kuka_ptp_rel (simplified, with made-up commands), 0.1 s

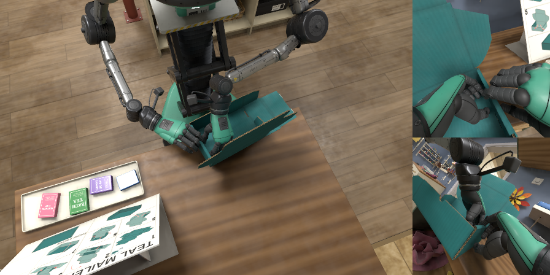R joints -16 25 -2 109 99 -36 -81, 424 -140 848, 47 48 -74, 52 52 68, 24, tips 15 29 124, 23 76 126, 4 60 125, -12 65 122, -27 67 109. L joints 51 20 -84 98 9 -66 104, 445 -102 825, 6 -40 -91, -99 -13 -1, 31, tips 15 -25 125, 21 -72 126, 4 -69 126, -13 -69 122, -27 -72 109. Torso joints 304. Base. Camera 700 -198 1598, -35 12 -93, 32 95 1

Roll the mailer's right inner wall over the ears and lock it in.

R: PTP_REL {A1 -0.03, A2 -0.06, A3 -0.08, A4 0.06, A5 -0.14, A6 0.19, A7 0.08}
R: GRIP(21.6)
L: GRIP(27.9)
L: SET_index({index_x 0.0, index_y 1.1, index_z -0.1})
